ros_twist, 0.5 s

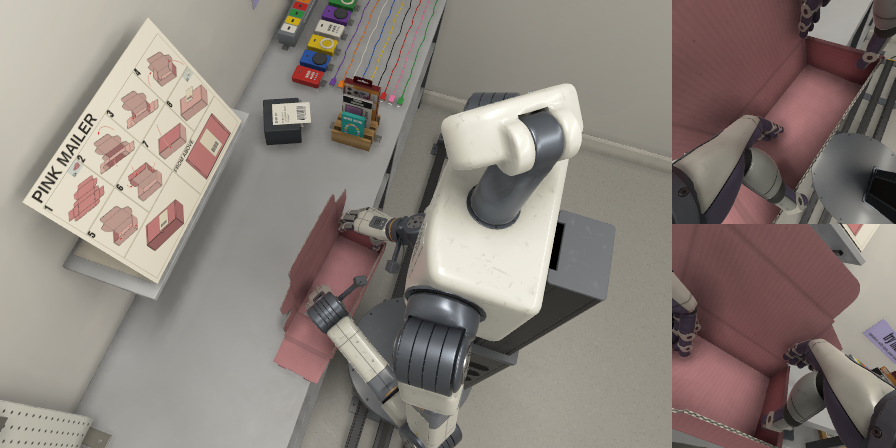R 271 -127 855, 24 -4 -97, 96 -15 24, 89, tips 15 -5 124, 21 99 125, 4 99 125, -13 99 122, -27 98 106. L 262 58 799, -40 -2 -92, -78 54 33, 96, tips 16 10 122, 21 -106 124, 4 -106 125, -12 -107 121, -28 -104 102. Base. Camera 164 412 2122, 13 -40 -91, -94 -33 1

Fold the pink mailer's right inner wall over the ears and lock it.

right_twist: {linear: {x: -0.049, y: 0.024, z: 0.006}, angular: {x: 0.12, y: 0.26, z: 0.46}}
right_gripper: {position: 0.096}
right_thumb: {thumb_x: 0.000, thumb_y: -0.010, thumb_z: -0.001}
right_index: {index_x: 0.000, index_y: 0.010, index_z: -0.001}
right_middle: {middle_x: 0.000, middle_y: 0.011, middle_z: 0.000}
right_ring: {ring_x: 0.000, ring_y: 0.011, ring_z: 0.000}
right_little: {little_x: -0.001, little_y: 0.009, little_z: -0.004}
left_twist: {linear: {x: 0.000, y: 0.000, z: 0.000}, angular: {x: 0.00, y: 0.00, z: 0.00}}
left_gripper: {position: 0.096}
left_thumb: {thumb_x: 0.000, thumb_y: 0.000, thumb_z: 0.000}
left_index: {index_x: 0.000, index_y: 0.000, index_z: 0.000}
left_middle: {middle_x: 0.000, middle_y: 0.000, middle_z: 0.000}
left_ring: {ring_x: 0.000, ring_y: 0.000, ring_z: 0.000}
left_little: {little_x: 0.000, little_y: 0.000, little_z: 0.000}
cmd_vel: {linear: {x: 0.000, y: 0.000}, angular: {z: 0.000}}
